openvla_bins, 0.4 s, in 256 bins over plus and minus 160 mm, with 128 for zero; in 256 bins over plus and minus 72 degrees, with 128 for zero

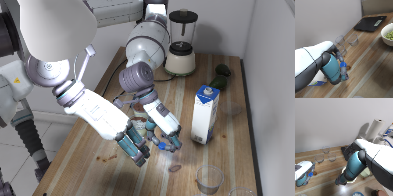R -54 104 704, 25 56 79, 69 47 -55, 104, tips 21 -4 153, 30 120 155, 6 120 154. L 52 163 963, 0 80 60, -84 -32 43, 10, tips 24 -36 133, 26 -78 135, 9 -54 80. Camera 815, 0 -80 -60

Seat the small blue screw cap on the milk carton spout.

139 124 142 131 129 125 224 128 128 128 128 128 128 128 128 128 157 58 120 128 117 120 0 128 128 128 128 128 128 128 127 127
